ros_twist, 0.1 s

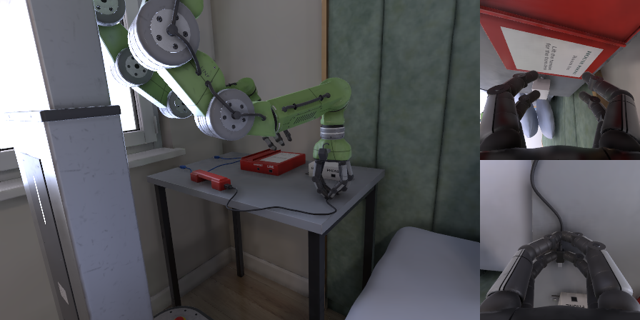R 400 -308 736, 0 0 -100, -16 99 0, 0, tips 19 -1 147, 18 8 147, -18 12 146, -18 -12 145. L 603 -21 818, 12 -55 -83, 98 20 0, 67, tips 18 42 146, 18 -42 147, -18 -42 147, -18 41 146. Base. Camera -277 -592 1007, 72 65 -23, 66 -75 -7

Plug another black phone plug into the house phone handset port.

right_twist: {linear: {x: -0.005, y: 0.005, z: 0.070}, angular: {x: 0.00, y: 0.00, z: 0.00}}
right_gripper: {position: 0.000}
right_thumb: {thumb_x: 0.000, thumb_y: 0.000, thumb_z: 0.000}
right_index: {index_x: 0.000, index_y: 0.000, index_z: 0.000}
right_middle: {middle_x: 0.000, middle_y: 0.000, middle_z: 0.000}
right_ring: {ring_x: 0.000, ring_y: 0.000, ring_z: 0.000}
left_twist: {linear: {x: 0.009, y: 0.004, z: -0.051}, angular: {x: 0.00, y: 0.00, z: 0.00}}
left_gripper: {position: 0.068}
left_thumb: {thumb_x: 0.000, thumb_y: 0.000, thumb_z: 0.000}
left_index: {index_x: 0.000, index_y: 0.000, index_z: 0.000}
left_middle: {middle_x: 0.000, middle_y: 0.000, middle_z: 0.000}
left_ring: {ring_x: 0.000, ring_y: 0.000, ring_z: 0.000}
cmd_vel: {linear: {x: 0.000, y: 0.000}, angular: {z: 0.00}}
